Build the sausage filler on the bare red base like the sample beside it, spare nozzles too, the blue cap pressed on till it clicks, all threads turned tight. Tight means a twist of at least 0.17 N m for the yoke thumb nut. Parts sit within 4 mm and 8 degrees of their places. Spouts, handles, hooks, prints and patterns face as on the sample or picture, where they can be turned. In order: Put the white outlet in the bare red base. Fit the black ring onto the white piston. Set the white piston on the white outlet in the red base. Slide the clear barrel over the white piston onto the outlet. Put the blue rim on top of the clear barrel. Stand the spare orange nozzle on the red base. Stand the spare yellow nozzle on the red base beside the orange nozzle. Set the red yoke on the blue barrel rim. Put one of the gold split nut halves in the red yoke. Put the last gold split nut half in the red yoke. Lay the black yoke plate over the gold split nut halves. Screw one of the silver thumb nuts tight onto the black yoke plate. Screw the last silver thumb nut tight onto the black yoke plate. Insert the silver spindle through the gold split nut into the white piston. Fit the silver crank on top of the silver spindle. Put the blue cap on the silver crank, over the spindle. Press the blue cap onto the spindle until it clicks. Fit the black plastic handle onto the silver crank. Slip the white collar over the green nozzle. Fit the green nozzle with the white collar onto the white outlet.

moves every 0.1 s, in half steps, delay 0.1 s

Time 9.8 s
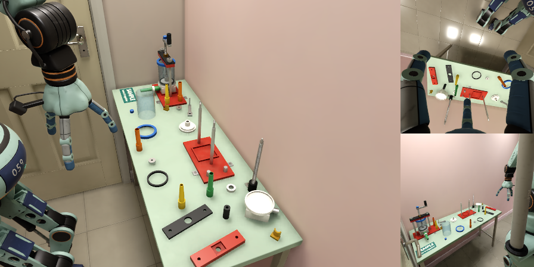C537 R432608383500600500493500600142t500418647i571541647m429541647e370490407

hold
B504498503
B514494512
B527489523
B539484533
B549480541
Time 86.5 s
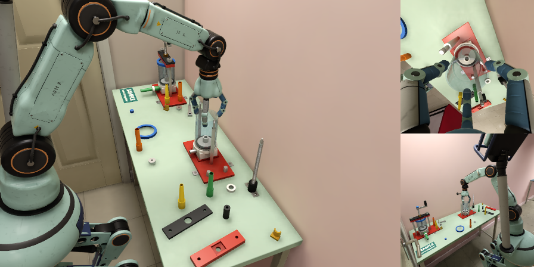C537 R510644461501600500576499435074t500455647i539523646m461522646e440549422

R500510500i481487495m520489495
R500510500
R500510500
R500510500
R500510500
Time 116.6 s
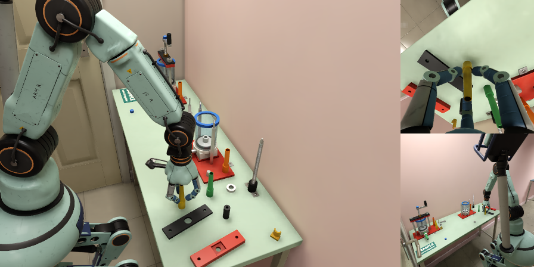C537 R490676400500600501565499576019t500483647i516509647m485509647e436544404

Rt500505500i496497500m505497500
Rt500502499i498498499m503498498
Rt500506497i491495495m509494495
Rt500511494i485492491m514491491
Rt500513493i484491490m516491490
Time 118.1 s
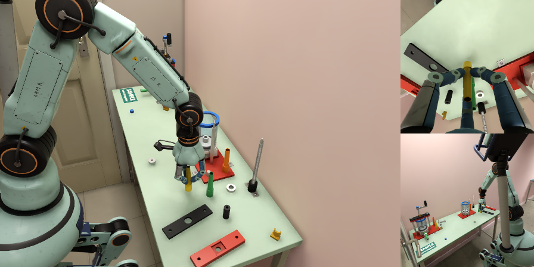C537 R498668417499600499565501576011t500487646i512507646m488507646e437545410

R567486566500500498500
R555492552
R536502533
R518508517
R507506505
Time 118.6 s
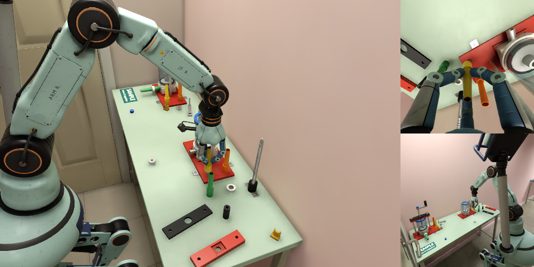C537 R512666431500600499565501576011t500487646i512507646m488507646e445551414

hold
hold
hold
R498502500
R496502499502500500500
R498504500
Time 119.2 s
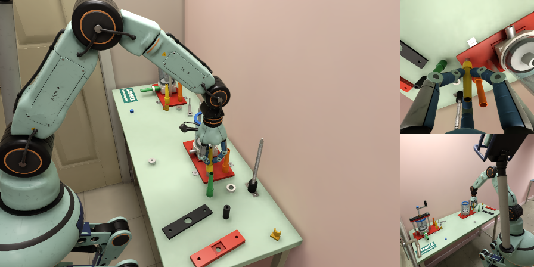C537 R512667431500600499565501576011t500487646i512507646m488507646e445551414

R498506500
R500508502
R500510500
R500510500
R500510500
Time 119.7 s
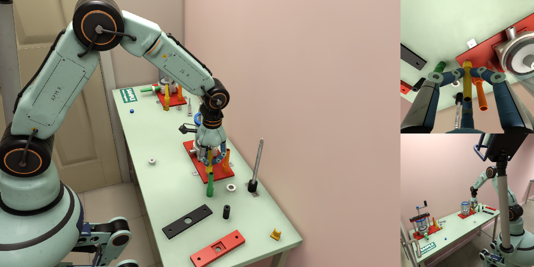C537 R512669431500600500565500576011t500487646i512507646m488507646e446552414

R500510500
R500510500
R500510500
R500510500
R500510500
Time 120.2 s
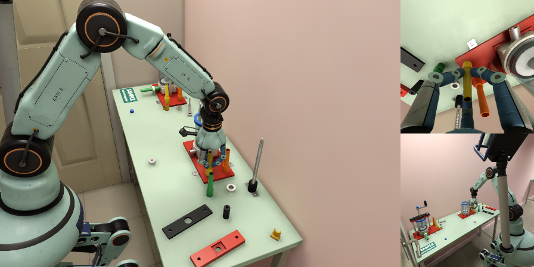C537 R512672431500600500565500576011t500487646i512507646m488507646e448553415

R500510500
R500510500
R500508500
hold
R500500500
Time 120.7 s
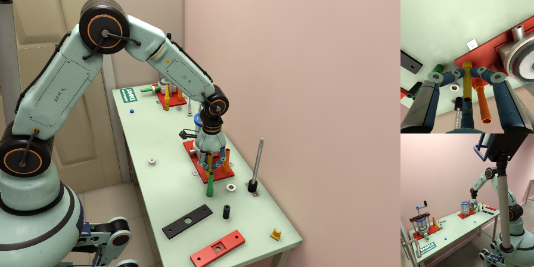C537 R512673431500600500565500576011t500487646i512507646m488507646e449554415

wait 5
Rt500506497i492495496m508496496
Rt500501500i499500500m501500500
Rt500498500i502501500m498501500
Rt500496500i503502500m497502500
hold
hold
Rm498501500
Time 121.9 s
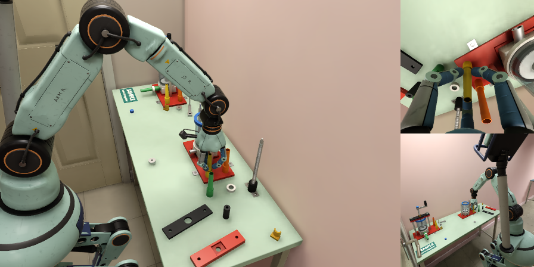C537 R512673431500600500565500576019t500482646i516509646m485509646e448554415

Rt500499500i501500500
hold
Rt500499500
Ri501501500m499500500
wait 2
R500492500
R500480500500498500500t500493500i506503500m494504500
R500456500500490500500t500481500i516509500m484510500
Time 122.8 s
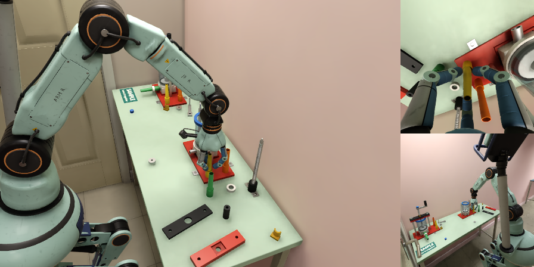C537 R512671431500600500564500577024t500480646i518510646m483510646e447553415

R499436496500478500500t500475500i521512500m479512500
R499424476500460500500
R501428452500446500500t500490500i510506500
R503464424500446500500
R506504404498452500500
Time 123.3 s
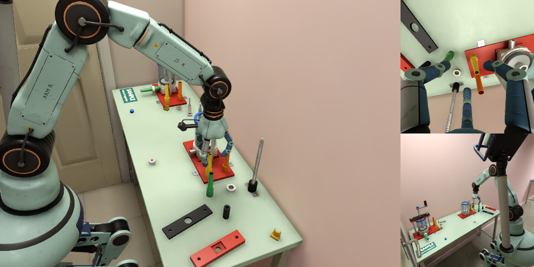C537 R512655421500600501532499595072t500456646i538522646m462522646e439546410

R505526396498458502500
R505532394498458502500
R503532393498458500500
R503532395498458500500
R503532395498458500500
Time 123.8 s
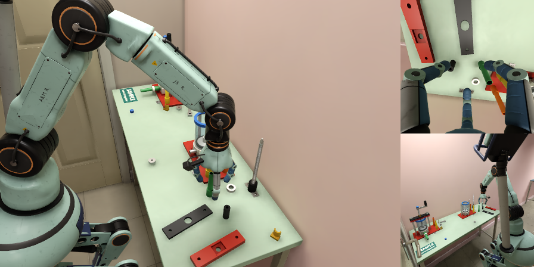C537 R514663393500600500493500600072t500456646i538522646m462522646e444549402

R505532396500458500500
R505534396500462500500
R504538402498466498500
R503546424498464498500
R503548454498464500500
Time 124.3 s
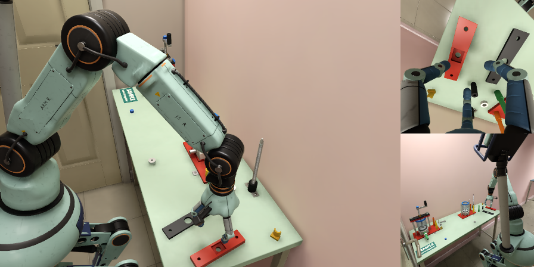C537 R515674367500600501458499591072t500456646i538522646m462522646e452555391

R501540478498476500500
R501526494
hold
hold
R500500500
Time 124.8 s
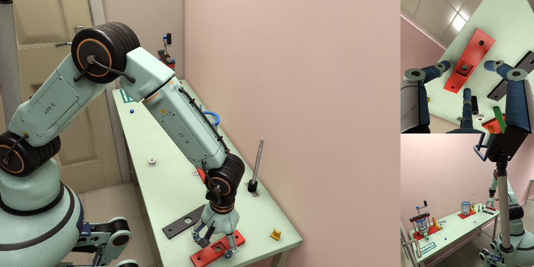C537 R515680364500600500449500586072t500456646i538522646m462522646e455558389

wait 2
R500506502
R500512502500500502500
R498520500
R498524500
R498522500
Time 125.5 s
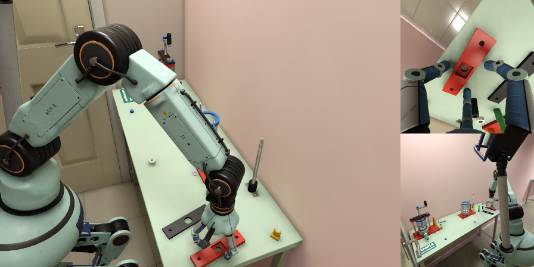C537 R515683364499600500449500586072t500456646i538522646m462522646e457560388

R500512500
R500506500
hold
hold
Rt500506500i495497500m505497500
Rt500512500i490494500m510494500
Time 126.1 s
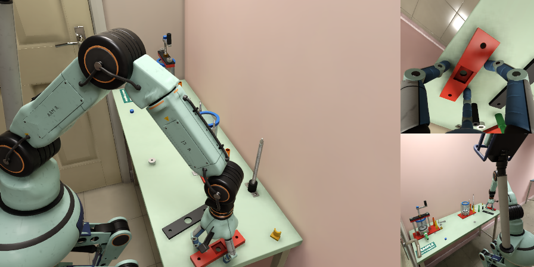C537 R514685364499600500449500586072t500456646i538522646m462522646e458561388

Rt500512500i490494500m510494500
Rt500507500m507496500
Rt500504499i495497499m506497499
Rt500510496i488492495m513492495
Rt500517493i481487491m520487491
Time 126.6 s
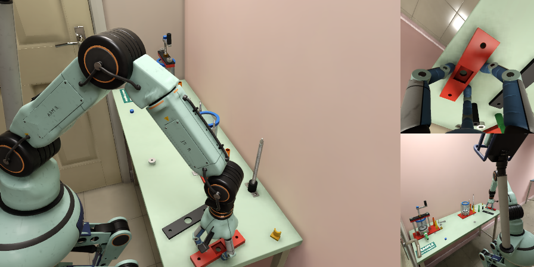C537 R514685364499600500449500586052t500465647i529518646m471518646e458561388

Rt500517494m516488492
Rt500521493i487487494m512487494
Ri494487497m505487497
Rt500520494i496487497m504486497
Ri497486497m503485497
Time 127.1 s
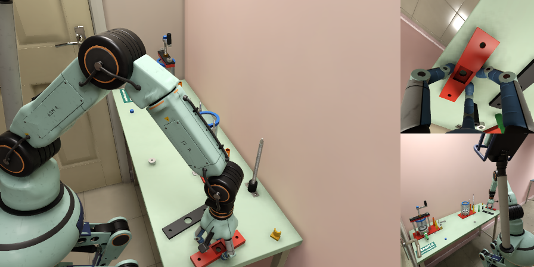C537 R514685364499600500449500586038t500466646i518516643m482516643e458561388

hold
R500498500i498485496m503485496
R500492500
R500478502502502500500t500521493i499485497m502485496
R501450504500516500500i489491494m511490494
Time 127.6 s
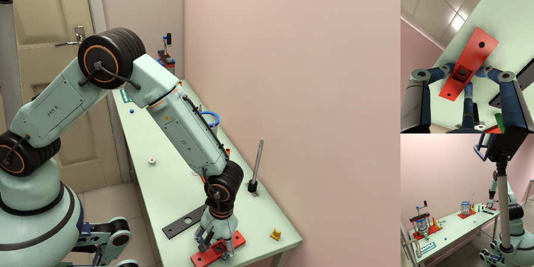C537 R514684364499600500449499586039t500464647i519514643m481514644e457560388

R500424512500530500500
R498418540500540500500
R498424568500542500500t500520493i494490496m508489495
R497434589500542500500t500519494i498490498m504489497
R498442597500540500500t500518494i500490498m502490497
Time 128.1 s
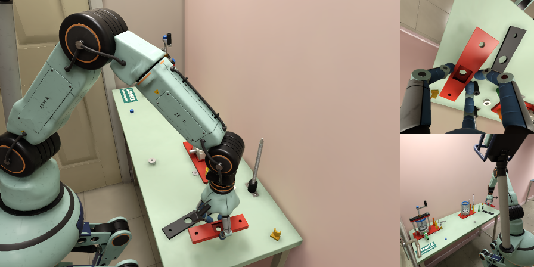C537 R514666375500600500478500598035t500465647i514515642m485515643e446550396

R498446597500540500500t500517495i501491499m501490498
R498448597500542500500t500516495m500490498
R498448597500542500500i501491499m499490498
R498448597500542500500
R498448597502542500500t500516495i502491499
